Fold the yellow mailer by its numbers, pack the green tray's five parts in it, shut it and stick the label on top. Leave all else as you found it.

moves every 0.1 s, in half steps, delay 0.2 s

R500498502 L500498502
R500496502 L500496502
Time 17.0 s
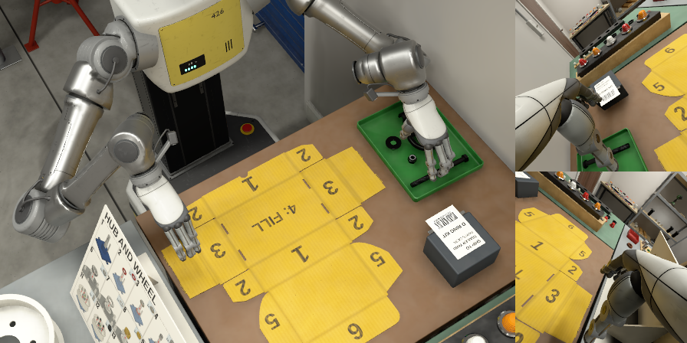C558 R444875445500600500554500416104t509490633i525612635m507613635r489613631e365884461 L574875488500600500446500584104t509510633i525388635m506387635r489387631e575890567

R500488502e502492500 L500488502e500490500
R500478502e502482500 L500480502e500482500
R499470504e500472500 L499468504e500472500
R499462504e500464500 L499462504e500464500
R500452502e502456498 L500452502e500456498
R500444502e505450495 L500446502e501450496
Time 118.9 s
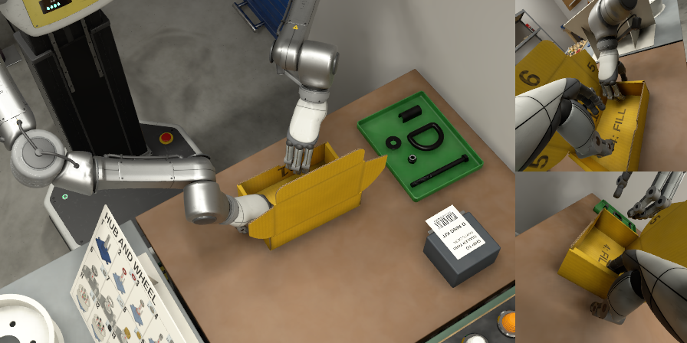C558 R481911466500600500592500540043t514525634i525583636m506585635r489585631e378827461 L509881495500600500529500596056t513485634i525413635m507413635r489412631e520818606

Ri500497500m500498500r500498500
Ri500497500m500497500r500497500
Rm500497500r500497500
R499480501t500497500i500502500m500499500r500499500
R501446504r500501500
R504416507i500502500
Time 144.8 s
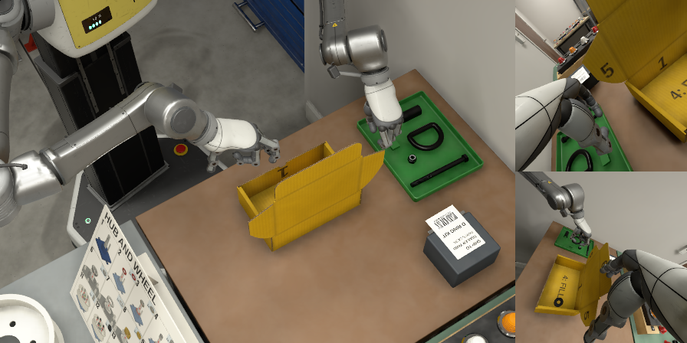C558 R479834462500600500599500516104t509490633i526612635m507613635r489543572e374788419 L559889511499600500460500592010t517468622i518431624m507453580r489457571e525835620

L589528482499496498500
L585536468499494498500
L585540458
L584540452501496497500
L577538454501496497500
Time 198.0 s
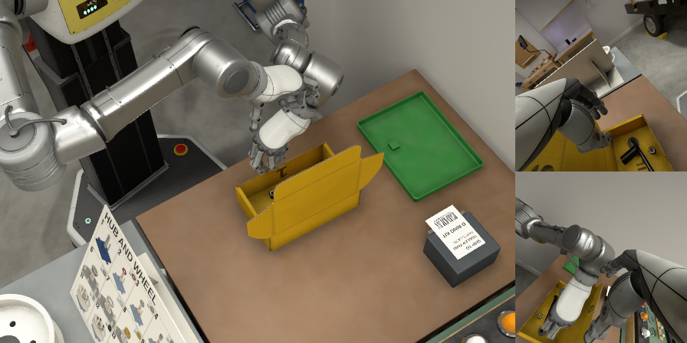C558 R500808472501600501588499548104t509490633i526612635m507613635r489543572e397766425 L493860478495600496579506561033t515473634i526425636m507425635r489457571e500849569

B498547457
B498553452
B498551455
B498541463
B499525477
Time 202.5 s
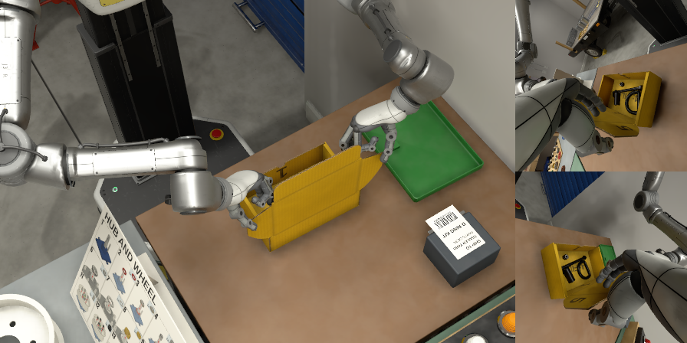C558 R487870450538591481546499589050t513518634i526583635m507584635r489543571e375805449 L545870482497591458600500493049t513482634i526416636m507417635r489457571e541835578

R505498514499540499500 L482500501500462500500
R504498516500540497500t500502500 L483498502499460501500
R504498518501540499500 L483498505499458501500
R504498518500540500500t501504500 L483498505500458500500
R504498518500542500500 L481498507501460501500t501496501
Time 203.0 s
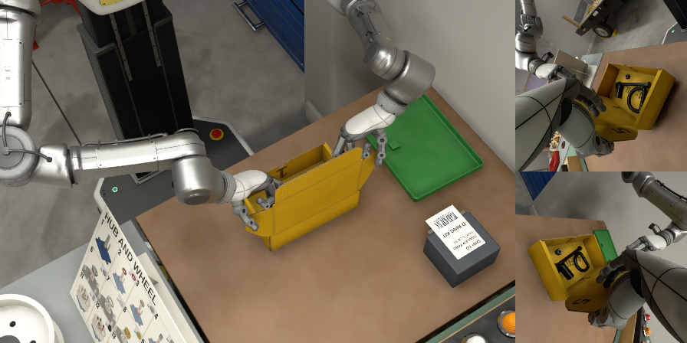C558 R489872452530591471569500572052t513515634i526583635m507584635r489543571e372811451 L542872482509591459598500522052t513485634i526416636m507417635r489457571e536843587

R505498517503542500500t501505500 L480498505503460500500
R508498523504542502500t501505500 L476498504506458503500t501495501e463532508
R511498526506540503500t500502500i500498500m500499500 L470500504507460504500t500498500i500502500m500502500e459532501
R512498530507530504500t500499500i500495500m500495500 L466498505507472504500t500499500i500505500m500505500
R511496531508518503500i500493500m500494500 L466498508507484504500t500500499i500507500m500507500
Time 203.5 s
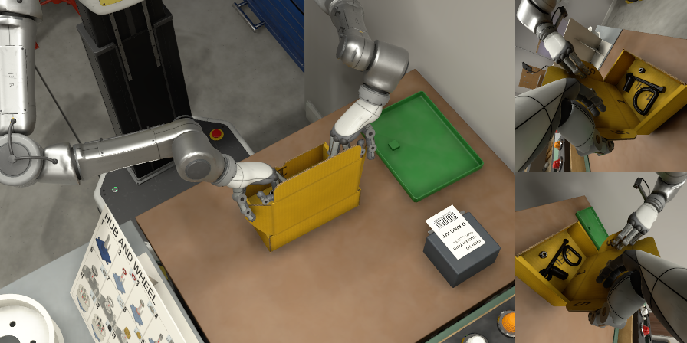C558 R490872457517592465590500543050t513517634i526583635m507584635r489543571e373825458 L538872484521592467584500554051t513483635i526416636m507417635r489457571e528851591

R507496521i500492500m500492500 L477498505506492503500i500509500m500509500
Ri500491500m500491500 Li500509500m500509500
R498498504t500501500i500495500m500490500 L496496501t500499500i500506500m500506500
R499498501i500494500m500495500 L499498501i500506500m500506500
Ri500495500m500495500 Lt500496500i500501500m500501500
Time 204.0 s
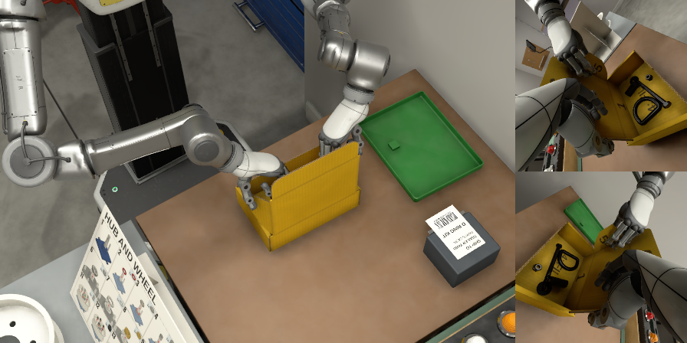C558 R491872461512594467594500533042t513514634i526572636m507572635r489543571e375828461 L533872485522594473578500563041t513486634i526428636m507428636r489457571e525853591

R499500501t501507499i500498499m500500499r500500499 Lt501489499i499503498m500503498r500500499
Rt501515498i499497498m500497498r500500497 Lt501482498i499506498m500505497r500500497
R499500501t502521497i499494497m500495497 L499500501t502478497i499508498m499507497
Rt501516498i499496499m500496498r500500497 Lt501486498i500504499m499503499r500500497
Rt500513498i499497499m500497499r500500497 Lt501486497i500506499m500506499r500500497
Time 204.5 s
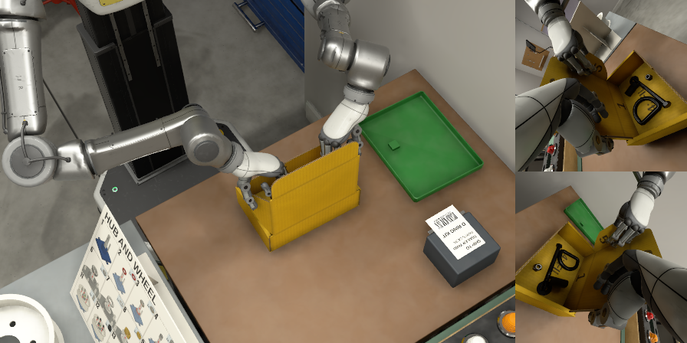C558 R491873461512594467594500533031t514519633i525566634m507566634r489543569e375828461 L533872485522594473578500563027t514478634i525435634m507435633r489457569e525853591

R499498501t500509499i500498500r500500497 Lt500489497m500505499r500500497
Rt500513497i500493499m499493499r500500497 Lt500487497i499507499m500507499r500500497
Rt500512497i500493499r500501497 Lt500489497i499506499m500506499r500499497
Rt500512497i499493499m500493499r500501497 Lt500489497i499506499m500506499r500499497
Rt500510498i499495500m500495500r500501497 Lt500490497i500505499m500505499r500499497
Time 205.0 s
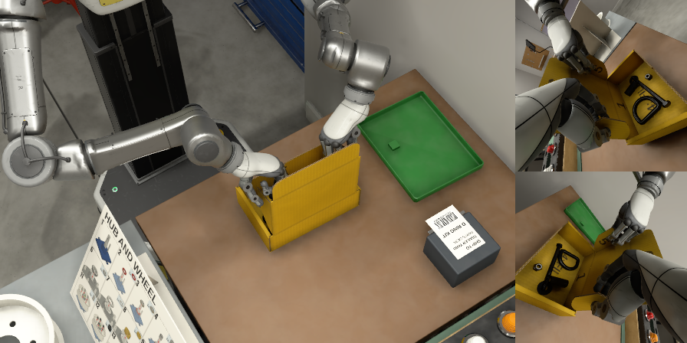C558 R491873461512594467594500533009t516534632i525558633m506559632r489543565e375828461 L534873485522594474577500563004t516464632i524444633m506444632r489457565e525853591

Rt500510498i499495500m500495500r500501498 Lt500489497i500505499r500499498
Rt500510497i500495499m500495499r500501498 Lt500488497i499505499m500504500
Rt500512497i499493499m500494499r500501499 Lt501487496i499506499m499505499r500498499
R497500503499500499500t500513496r500502499 L496500504497500500500t501486496i498507499m499506499
R490508515487500493500t501514496i499493498m499494498 L490508515486500494500t501485496i498507498m499506498
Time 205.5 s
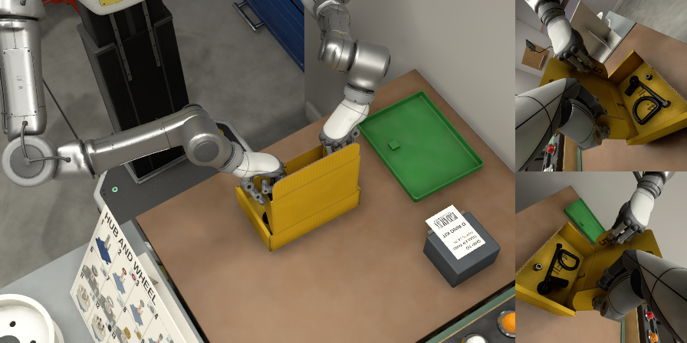C558 R491873461512594467594500533000t517538632i524553633m507553632r489545561e375828461 L533873485522594474577500563000t517462632i524447633m507448632r489455561e525853591

R482518528473500487500t501516495i499492498m499493498 L484518529473500487500t501483495i498507498m500506498
R478526538466500482500t501517495 L478526538466500482500t502482494m500506497
R479530539465500481500t502517495 L478530538465500481500t502482494i499507497
R482534534464500479500t502518494 L481532535464500482500t502482494
R484536529464500479500t502519493i498496498 L482534531464500482500t502482494e430528581
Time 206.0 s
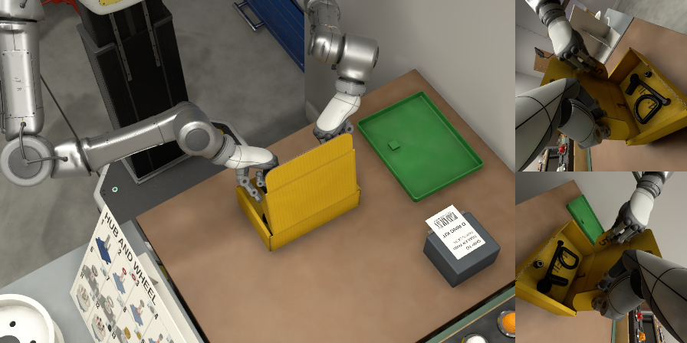C558 R488875466521585452594496533000t516536633i525549634m506551634r489547560e368840471 L530875490530585457578504563000t516463633i524449635m506449633r489453560e516860607

R484538527465500481500t502518494 L484538529465500481500t502482494e429524576
R484540524465500481500t502519493 L484542527465500481500t502482494e436516572
R485542522465500481500t502518494 L487544524465502481500t502482494e450506570
R490542521466500482500t502519493 L490542521466500482500t502482494
R493530515478498488500t502519493 L494528514479500490500t502482494
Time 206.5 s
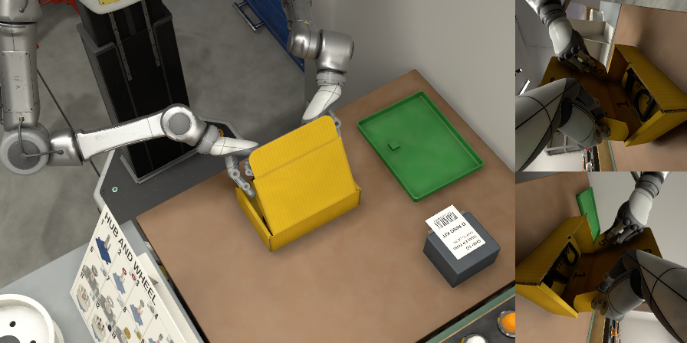C558 R485883473534562430593490536000t516535633i524549634m506550633r489547560e358857493 L527883496543562434579510560000t516464633i525450634m506450633r489453560e500864626

Rt502519494 L497514506t502482494
Rt503519493
Rt503519494
L500500500500500500500
hold
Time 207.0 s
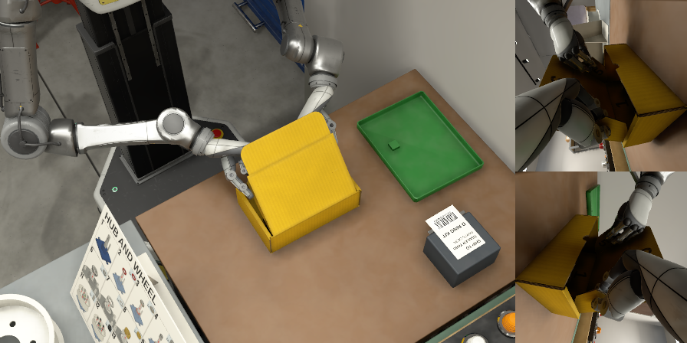C558 R484887475539550423592488538000t516535633i524549634m506550633r489547560e356862503 L526887498546551427580512559000t516464633i525450634m506449633r489453560e498864631

Rt502513496i499498499m500497498
Rt500503499i500499500m500499500
Rt500499500i500501500m500501500
hold
Rt500501500i500502501m500501500
Rt500501499i501504501m500502500
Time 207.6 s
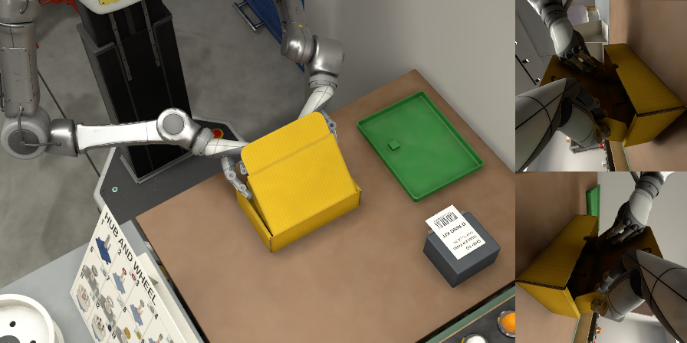C558 R484887475538550423592488538001t515532634i523547633m506551633r489547560e356862503 L526887498546550427580512559000t516464633i525450634m506449633r489453560e498864631

Rt500499499i501508502m500504500
Rt499495499i501514503m500511501r500498504
Rt499492500i502520502m500517502r500497507 Lt503482494i497508497m499506498
Rt499493500i501515500m500515501r500497507
Rt499497501i501510499m500509501r500499506
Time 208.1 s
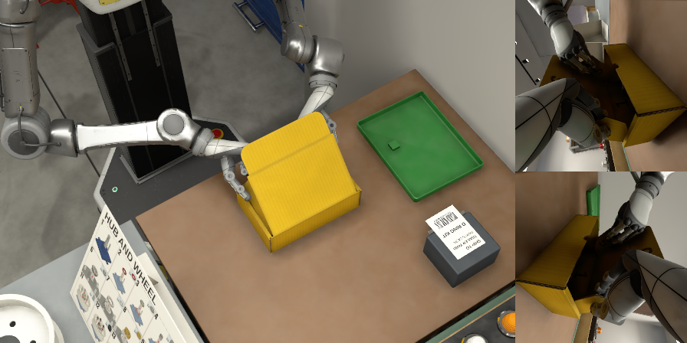C558 R484887475539551423592488538018t515526633i524558637m506562634r489545564e356862502 L526887498546550427580512559000t516463633i525449634m506449633r489453560e498864631

Rt500501501i501507500r500499504 L499502499
Rt501504500i501505500r500500503
Rt501504500
Rt501504500
hold
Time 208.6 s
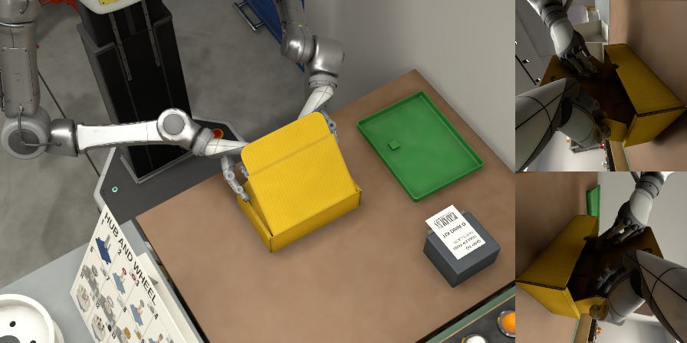C558 R484887475539551423592488538029t515526634i526571635m506571635r489544571e356862503 L526887498546550427580512559000t516464633i524450634m505450634r489453560e498864631

R493490510t500503500r500500501
R475466538506502500500
R460446563511506500500t500498500i500504500m500504500e472496502
R459440570518512499500t499494500i500507500m500508500
R463444563523518498500t498490500i500510500m500510500
R472446557527522496500t498489499i500511500m500511500
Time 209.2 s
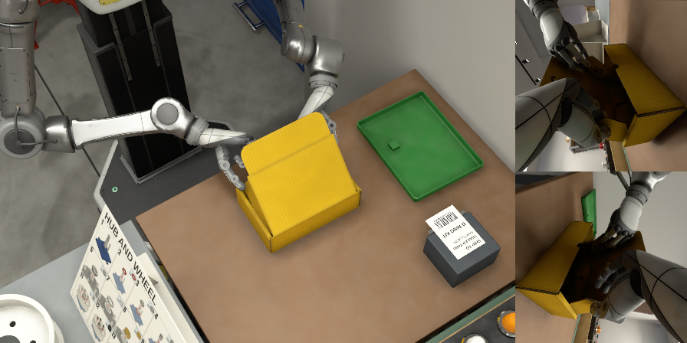C558 R478880483537554424593486535030t515527634i526573635m506573635r489544572e351861504 L526887498546550427580512559000t516464633i524450634m505450634r489453560e498864631

R478450552530526496500t498489499i500511500m500511500
R482450548530526496500t499494500
R488454539531526495500t500502500i500499500m500499500
R502456523530526491500t500501500i500501500m501500500
R517460503529526489500t499497500i500504500m500504500
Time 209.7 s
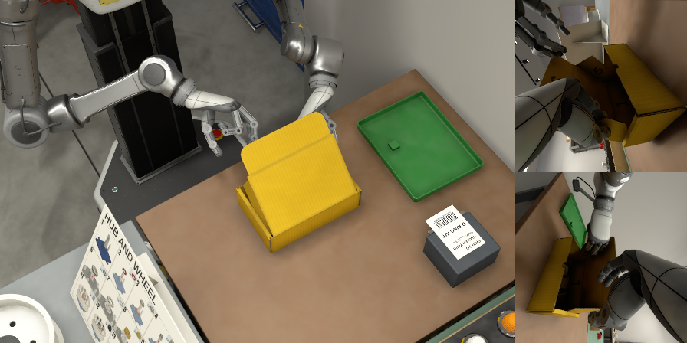C558 R472868496524571434597477511059t512513634i526588635m507588635r489544572e356867517 L526887498546550427580512559000t516464633i524450634m505450634r489453560e498864631

R526462489529524486500t499492500i500509500m500509500e562506507
R531464484527522485500t498489500i500510500m500511500e559496472
R533464479527524485500t499492500e558488450
R533464479527524485500e558484445
R532464481529524484500m500501500e554480443
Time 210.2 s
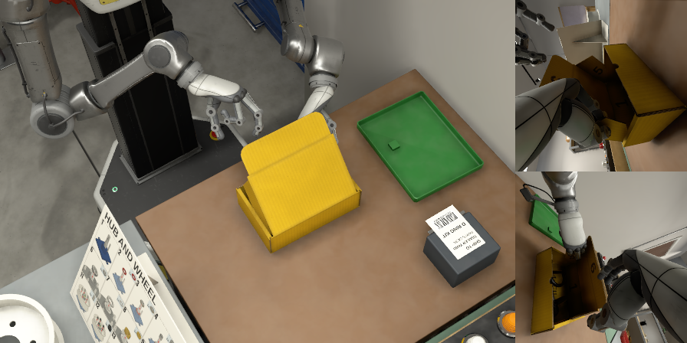C558 R477859496520584450593468484075t511506634i526596635m507597635r489544572e372868517 L526887498546550427580512559000t516464633i524450634m505450634r489453560e498864631

R533466482529522484500e551478443
R533466479527522485500e548474446
R533466479527522485500e546472447 Lt504481493i499506497m500506496
R534468478527524485500e545470449
R542474474526524486500t500498500i500503500m500502500e549464444
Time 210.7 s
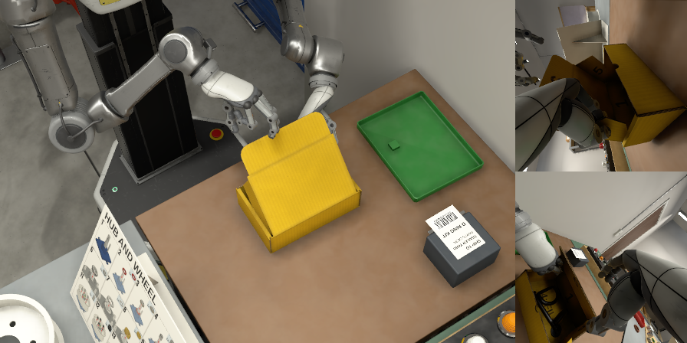C558 R486851492523592468583464456080t511503634i526598635m507599635r489544572e385862504 L526887498546550427580512559000t516464633i524450634m505450634r489453560e498864631

R559490463518530496500e566450436 Lt504482494
R574510456513534505500m500502500e582442441 Lt502488497i499503499m500504499
R579536458511536509500t500497500i500503500m500503500e584456478 Lt501497499i500501500m500501500
R564552472510530507500m500503500e568482513 Lt500500499i500499500m500499500
R531550495504518504500e532502525 Lt500500499
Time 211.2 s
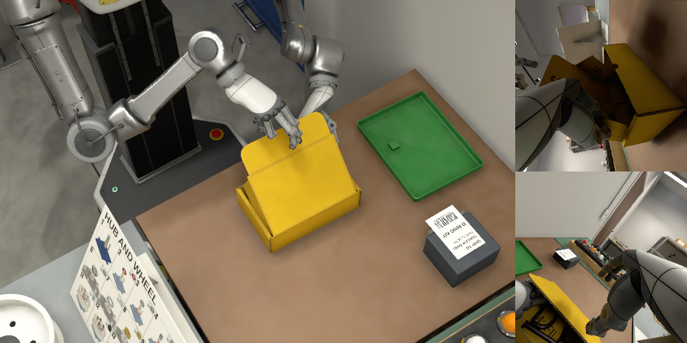C558 R502849484520596479566471431084t510501634i526601635m507601635r489544572e403851492 L526887498546550427580512559000t516466634i525452634m506450633r489453560e497864631

R504538513500508500500e504512521 Lt500499500i500498501m500499500
R491520514 Lt500499500i501496502m500498500
L490490510t500501500i502492502m500496500
L477466539503496503500t499504500i501488502m500488501r500502504
L472446566507494507500t500499500i500492501m500492501r500502505
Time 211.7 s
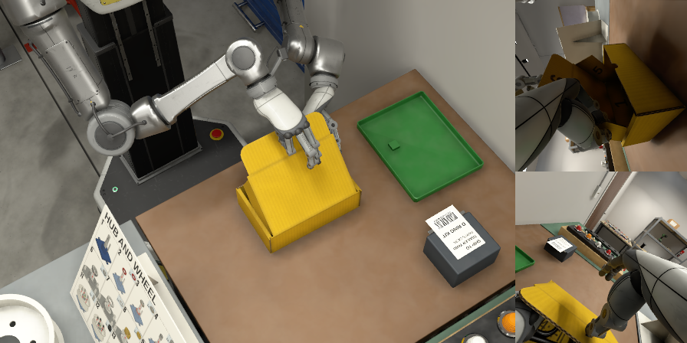C558 R508859483515597480558476422088t510500634i526603635m507603635r489544572e406852496 L526887498546551427580512559004t515470634i525451634m506448633r489453560e497864632

Rt500498500 L487446576514494512500t500502500i500490501m500490502r500501506e482490548
L514456567519496515500t499504500i500488500m501490501r500501505e522482534
L548474553527498516500t499508500i501485500m501488501r500501505e566472517
L570486538534500518500t498510500i500486500m501488500e598464501
Rt500496499 L575492520535500519500t498511500i500488500m500489500r500501502e607462478
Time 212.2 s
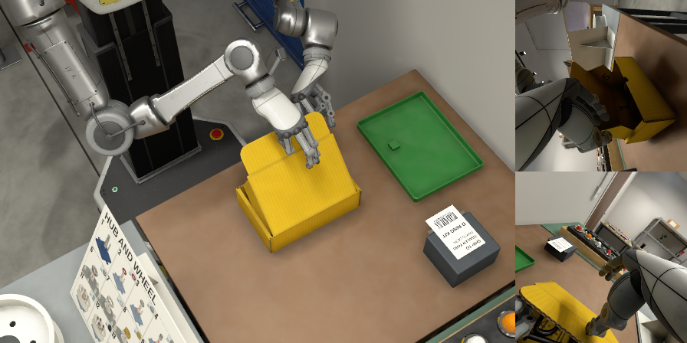C558 R507859484515597480558475422087t510500634i526603635m507603635r489544572e406852496 L524877514544562435576513563025t515474634i525434635m506432635r489456568e498860642

L565496499535500519500t498511500i500489500m500489500e603466457
R496500501500500500500 L550502474534500520500t498511500i500489500m500489500r500500501e596472430
R493504504t499495499i500503500m500503500 L541504456534502521500t498511500i500489500m500489500e587476408
R490520515496500496500t499490499i500506500m500506500 L536506446535502522500t498511500i500489500m500489500
R484536527492500494500t498487498m500509500 L537508443535500522500t498511500i500489500m500489500
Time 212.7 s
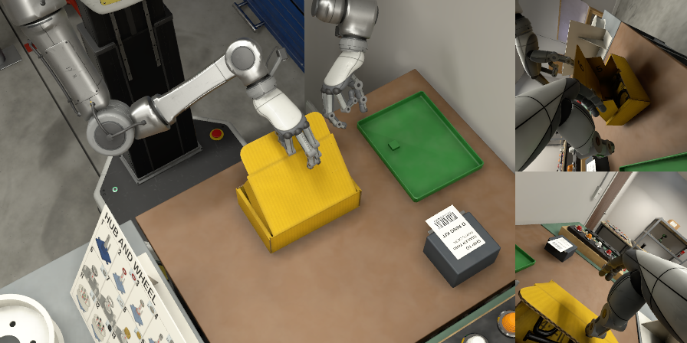C558 R508859483515597481558476422089t510499634i526603635m507604635r489544572e406852496 L540878516530585456575507566061t512491634i525414636m507414635r489457571e522852630

R482544531492500494500t498488497i500504500m500506500 L535508441534500521500t498511499i500489500m500489500
R482544531492500494500t499491497i500503500 L535508441531500520500t498510499i500489500m500489500
R482546528493500496500t499494497 L535508441532500522500t499507499i500489500m500489500
R485548525496500496500i500501500e476514512 L528512440531500520500m500489500
R485546522497500497500t500498499 L511512434525502515500i500494499m500493500
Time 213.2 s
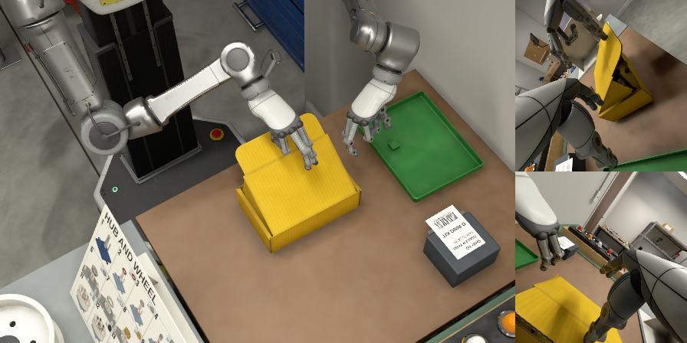C558 R505868489519595474557468424104t508486632i526612635m507612635r489544572e399858501 L550881502511598483575503567097t509509633i526395636m507396635r489456571e538843602

R485546522497500497500t500501500 L492516425518504510500
R484542521497500497500t500504502 L468520417510506504500
R485540519496500496500t501505502 L448524411503508500500
R487538515496500496500t501505501 L440524408499508499500
R491536514494500497500e487504504 L438526410497506497500
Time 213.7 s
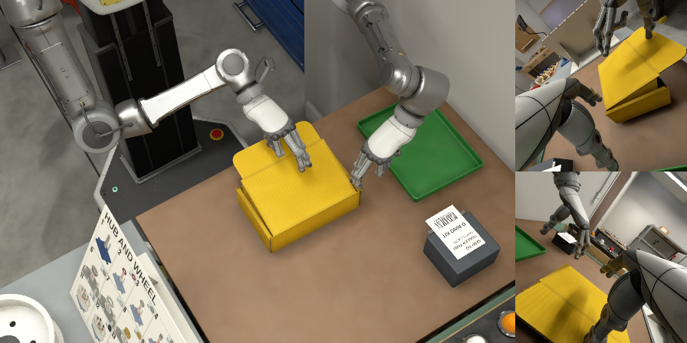C558 R502880495521594472556465425104t509489632i526612635m507612635r489544572e393861505 L549886483499600501577500564104t509510633i526387635m507387635r489456571e538837575

R493536510493500496500t500502500 L434530417497506497500
R494532506493500496500t500501500 L424534429
R496530501496500496500t500502501 L412538446499502499500
R499528501496500496500 L407538464
R499526499494500494500t500501500 L421530484
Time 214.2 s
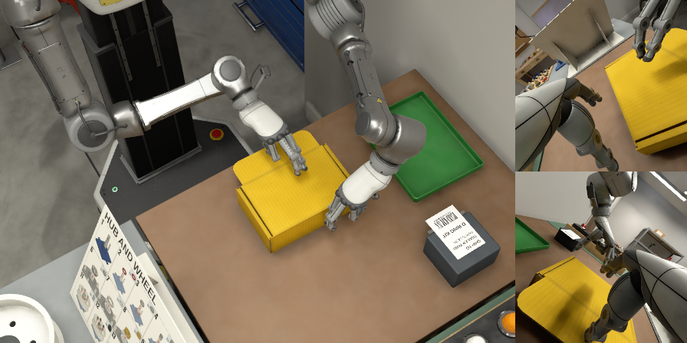C558 R500889497524591467555459427103t509493633i526612635m507612635r489544572e390862507 L533895462500600501580500560104t509510633i526387635m507387635r489456571e527836555

R502528496 L441522502
R503526492494500497500 L461510518
R504526490494500497500 L480502525
R504524490 L491498520
R504522490496500496500
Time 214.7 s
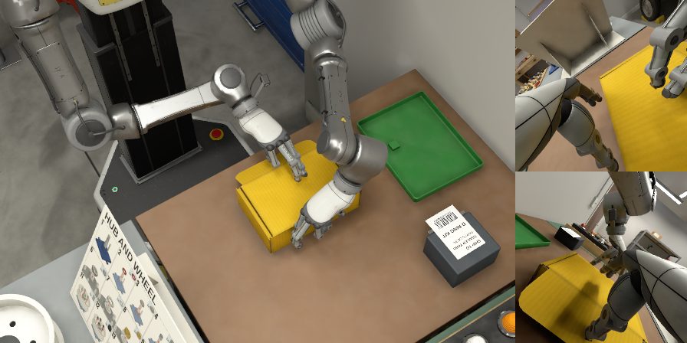C558 R501895496526590464554455428102t510495633i526612635m507612635r489544572e389863508 L517900460500600500580500560104t509510633i526387635m507387635r489456571e521842558

hold
Li501501500
hold
R497512500497500497500e500498494 L499500501
R488508517500500500500e494502503
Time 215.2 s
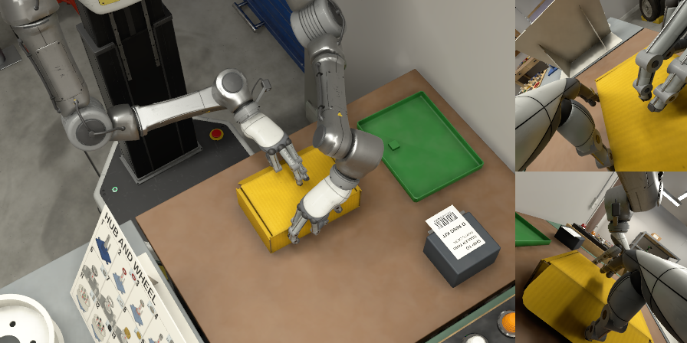C558 R501897495527589464554455429101t510495633i526612635m507612635r489544572e389863508 L517900462500600500580500560104t509510633i525388635m507387635r489456571e521842558

R480502531503502500500e490508513 Li502499500
R475496543504500502500e488510520
R476492542503500503500e490508518 Li501499500
R485494525503500503500
Rt500498501
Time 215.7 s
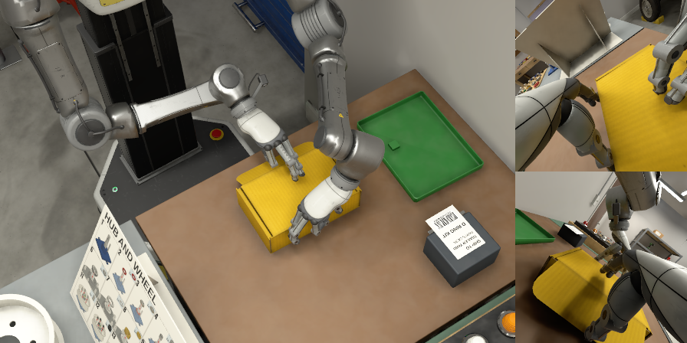C558 R498897501525591467555459427102t509494633i526612635m507612635r489544572e387864510 L517901461500600500580500560104t509510633i526387635m507387635r489456571e521843559

R499498501t499496500
Li501501500
R500498497
R509492486504500502500i499499500 Li500501500
R516486473506502503500
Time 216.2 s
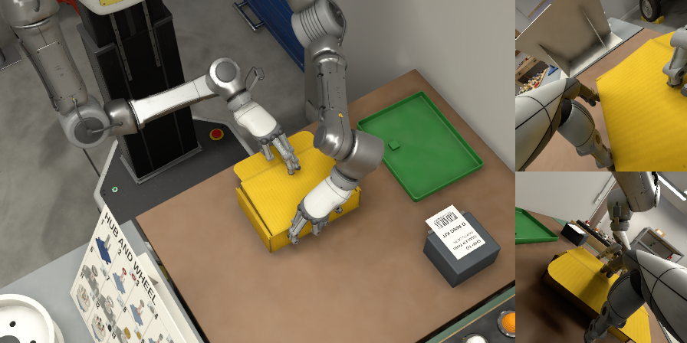C558 R496897503524591468555460427104t509490633i526613635m507613635r489544572e387864511 L517901461500600500580500560104t509510633i526388635m507387635r489456571e521843559

R519482468
R515482469499500499500i500501500 Li500501500
R513482468494500497500 Li501503501
R512482466493500496500t501507502e512486475 Li501504501
R513480468t501509503i501499500e513486473 Li501504501
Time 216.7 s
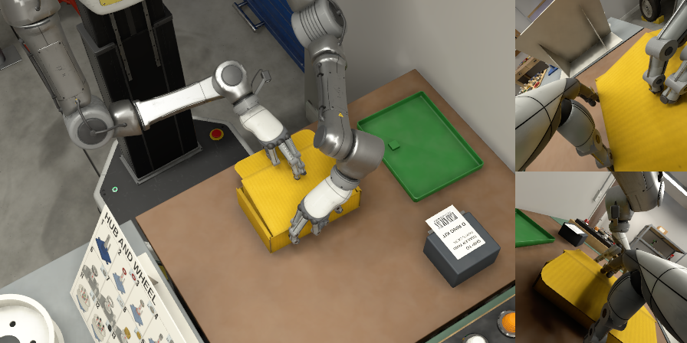C558 R501894497523592469555461426104t508484631i525613635m507613635r489544572e390863508 L517901461500600500580500560104t509510633i525389635m507387635r489456571e521843558

R513478465497500497500t502512504r500500501 Li502505501
R513478465t502514505 Li503505501
R512482466t502515505i500496501m500498500 Li504506502
R509494472t502514505i499495501m500495500 Lt500499500
R506506477t502512505 Li505507502
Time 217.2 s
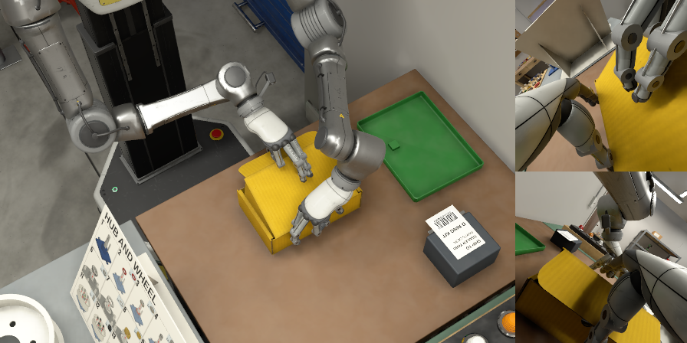C558 R504887491525590465553457427104t507479629i526612635m507613635r490543568e393860504 L517900461500600500580500560104t509511633i523392635m507387635r489456571e521842557

R505514479t501516506m500499501r500500504 Lt500498501i505508502
R503516477t501521507i500498501m500500501r500501502 Li505508502
R502518479t502521507r500501502 Li506508502
R499516484504498502500t501517506m500499500r500501502 Li506508502
Rt501516505 Lt500497501i506509502
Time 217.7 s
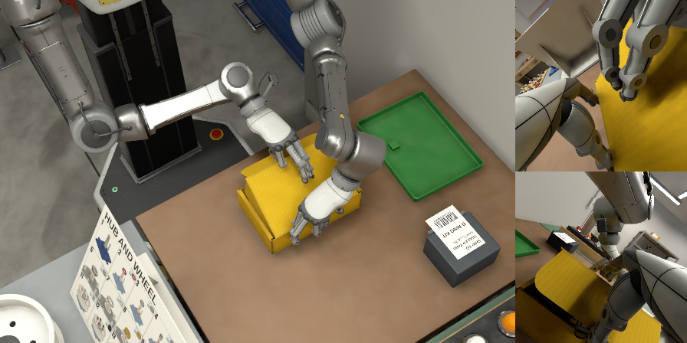C558 R505886489525590465553457427104t508481630i525607636m507609636r490544564e394860503 L517900461499600500580501560104t509512632i523393636m507387635r489456571e521842557

R497512486t501516505r500500504 Lt500497501
R497512486504498499500t501516505 Lt501496501
R497514486507498502500t501516505
R499516484514498506500t501516505
R502516484521498510500t501515505 Li505509502
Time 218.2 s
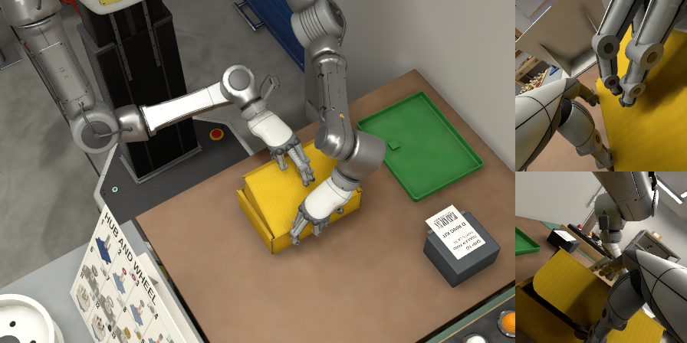C558 R505887488524591466554458427104t508481630i525605637m507608636r490545561e394860503 L517900461499600500580501560104t509511633i525393636m507387635r489456571e521842558

R502512490522498512500t501513504e513490485 Lt500497501
R500508494521498513500t500512503i500499500m500499500
R500508494518500513500t500512503i500498500m500498500r499500501 Lt500501500
R499508496518500513500t500510502r499500500 Lt500503499
R500508497518500513500t500506502 Li502505501
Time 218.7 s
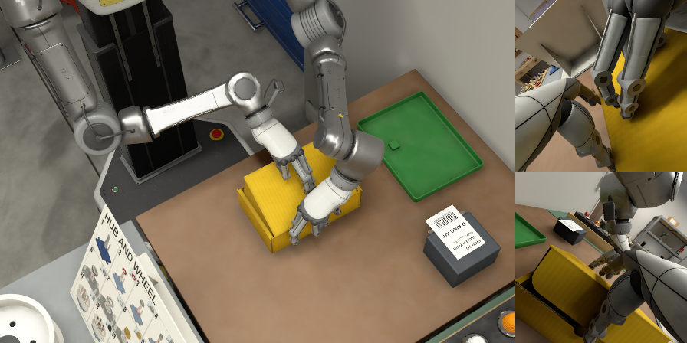C558 R506890486514597481558477422098t509492634i525605637m507608636r490545565e398858501 L516900461499600500579500561099t509507634i527396637m507387635r489456571e521843559

R499510499517500512500t500503501 Li502504501
R499512501513500510500t500499500i500499500 Li501504501
R496512504510500507500t500499500m500501500 Li501503500
R496512507508500506500i500500501 Li501503500
R496512510507498507500m500500501 Li501502500
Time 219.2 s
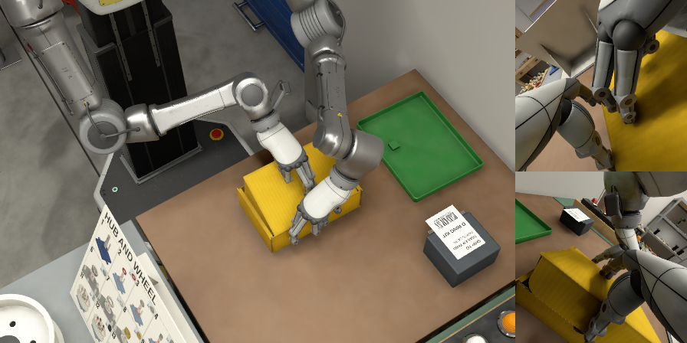C558 R506891487506600492559490420101t509491633i525607636m507608636r489545565e401857502 L516900461500600500579500561102t509510633i526396637m507387635r489456571e521843558

R496508510507498507500t500503501i500500501m500500501
R496506510i501500500m501500501 Li501503501
R497506511507500504500t501504501i501500500
R497508511 Li501503501
R495514513500500500500t501504501i501500500m501497500 Li501502500
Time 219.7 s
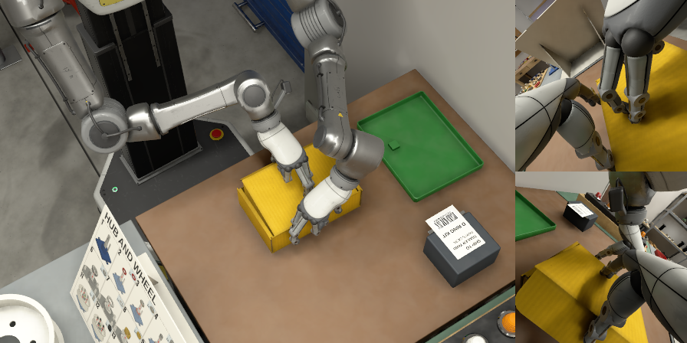C558 R505892489503600496559495420104t509489633i524608636m506612636r489545565e401857503 L517900461500600500580500560102t509510633i526396637m507387635r489456571e521843559

R493522513496498498500m501496500
R493526513494498497500t500501501i501500500m501495501 Li501500500
R491526511496500496500t500499500m501494501 Li500501500
R493520510499500499500m502492502
Rt500499500i501499500m502490502 Li500501500
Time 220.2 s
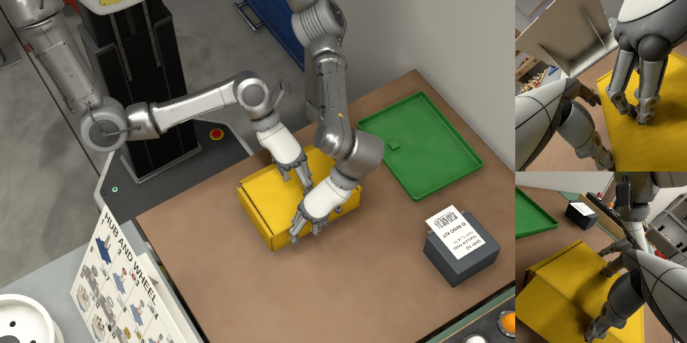C558 R504895491505600493559491420103t509493634i525609636m506615635r489545565e399859505 L517901461500600500580500560102t509510633i526397637m507387635r489456571e521843559

Rm501488502 Li500501501
Ri501497500m501487502 Li500502501
R494510508506498503500m501486502 Li500501500
R491500520500498500500m501485502e493500498 Li500500499
R485494534494498497500i500498500m501484502e487506504 Li500497499
